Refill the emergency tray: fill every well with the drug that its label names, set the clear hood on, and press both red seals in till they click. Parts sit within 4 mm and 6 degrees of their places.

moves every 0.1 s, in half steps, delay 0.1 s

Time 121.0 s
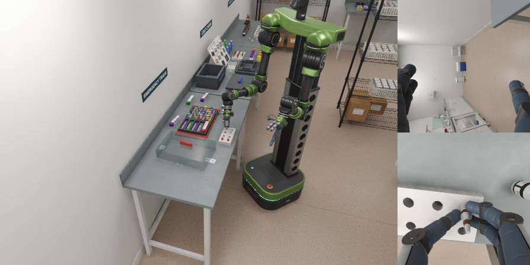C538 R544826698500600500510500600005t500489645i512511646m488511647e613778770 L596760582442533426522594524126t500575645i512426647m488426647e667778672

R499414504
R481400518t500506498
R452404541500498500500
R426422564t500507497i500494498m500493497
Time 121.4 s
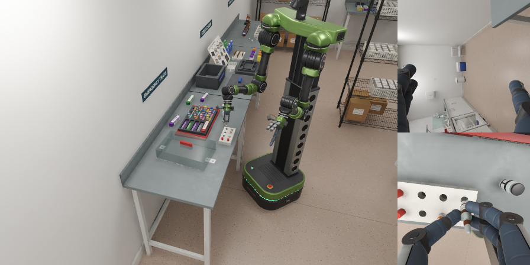C538 R541811700499600500510500600005t500489645i512511646m488510647e610777769 L597760582442533426522595524126t500575645i512426647m488426647e667778672

R407444581500496498500t500508497
R398462589m500492497
R394474591502496500500
R392484594502496500500
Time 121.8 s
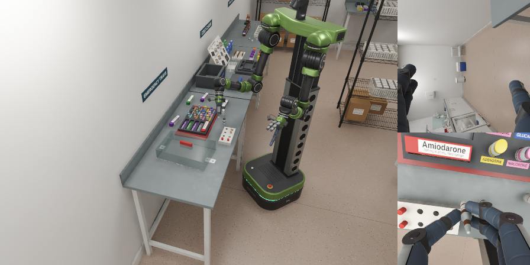C538 R524803714500600499508500600004t500489645i512510646m488510647e600775767 L596760582442533426522594524126t500575645i512426647m488426647e667778672

R392488594
R392496594500496502500
R392500592500496502500
R392508592500496502500
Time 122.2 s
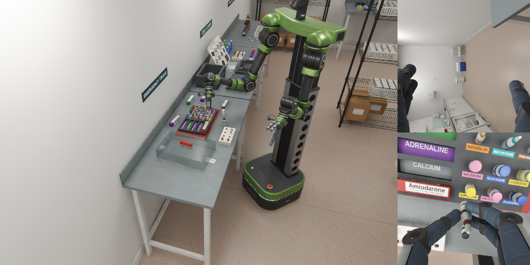C538 R506802730500600500505500600004t500489645i512510646m488510647e587771769 L596760582442533426522594524126t500575645i512426647m488426647e667778673

R392512592500496500500
R394520591500496500500
R396528589
R405542584500496502500
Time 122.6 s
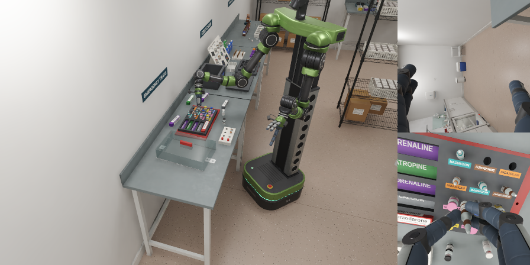C538 R487805745501600499503501600004t500489645i512510646m488510647e572764773 L596760582442533426522594524126t500575645i512426647m488426647e667778673

R417556573
R442564553
R467560530
R488546512
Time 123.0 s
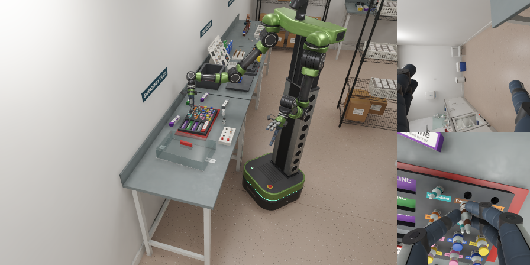C538 R475816755501600499502501600004t500489645i512510646m488510647e562757776 L596759582442533426522595524126t500575645i512426647m488426647e667778673

hold
hold
R504500499
hold
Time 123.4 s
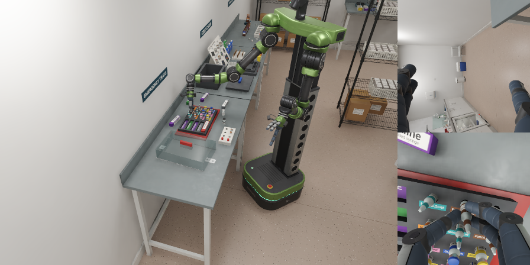C538 R475819756500600500502500600004t500489645i512510646m488510647e561756776 L596759582442533426522595524126t500575645i512426647m488426647e667778673

hold
hold
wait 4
R504500497504498499500
R504502497510498498500
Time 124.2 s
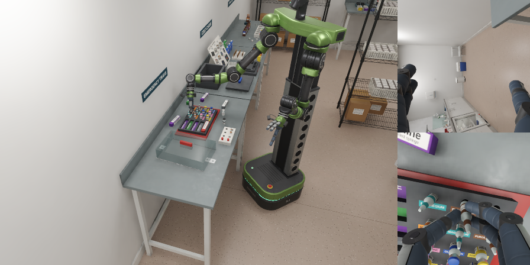C538 R475819756500600500502500600004t500489645i512510646m488510647e561756776 L596759582442533426522595524126t500575645i512426647m488426647e667778673

R504504497512500498500
R502508498508500499500
R502510500
R502510500
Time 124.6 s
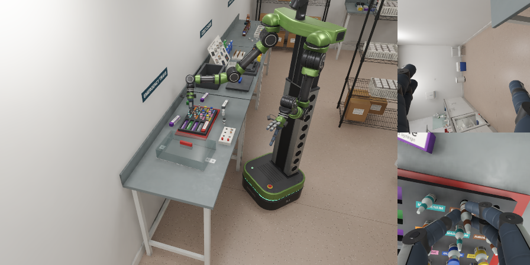C538 R475821755501600505501495600004t500489645i512510646m488510647e561756775 L596760582442533426522594524126t500575645i512426647m488426647e667778673

R502510502
R502510502
R502510502
R502510500
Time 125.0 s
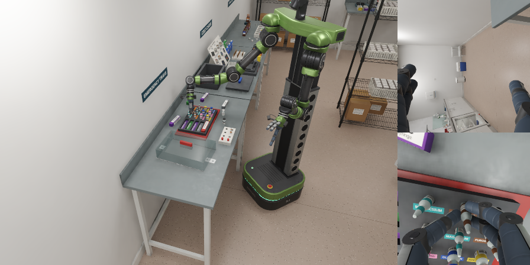C538 R475823755501600505501495600004t500489645i512510646m488510647e560755775 L596759582442533426522595524126t500575645i512426647m488426647e667778673

R502510500
R502512500
hold
R502504500
